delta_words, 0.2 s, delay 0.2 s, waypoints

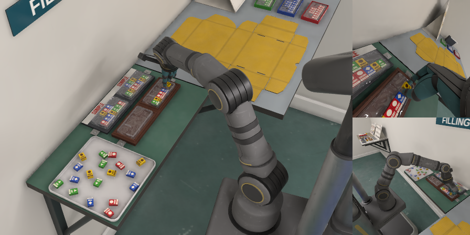R -22 988 1117, -19 98 -7, 43 15 89, 4, tips 13 28 104, 13 52 105, 6 37 55. Base. Camera 1829, 1 72 69, 100 -1 0

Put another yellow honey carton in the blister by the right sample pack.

R down 5 near 3 tipaway 3 ccw 2 tipright 1 close 4t499505499i500494498m500500501 B500500500
